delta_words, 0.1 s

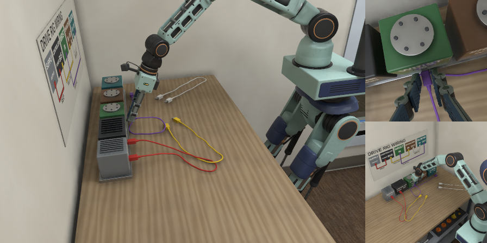R -213 590 1062, -41 91 -8, -18 0 98, 22. Base. Camera 649, -2 51 86, 100 3 0

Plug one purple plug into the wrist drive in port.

R right 4 away 1 tipaway 0
